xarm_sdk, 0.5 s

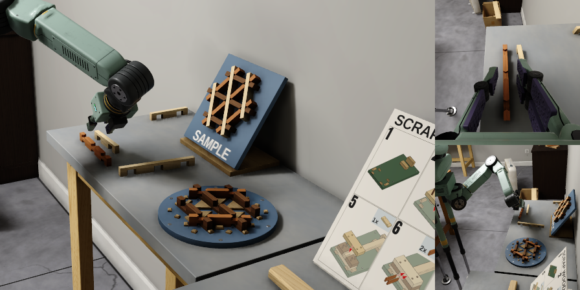R 668 -12 85, 22 76 -62, 96 -28 0, 30. Base. Camera -141 -1169 609, 67 64 -38, 71 -71 4
arm.set_servo_cartesian([668.4, -12.0, 84.9, -180.0, -51.9, 73.8])
arm.set_gripper_position(211)
base.move(0.0, 0.0, 0.0)

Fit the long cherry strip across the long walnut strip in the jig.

arm.set_servo_cartesian([669.4, -5.3, 82.1, -180.0, -51.9, 75.8])
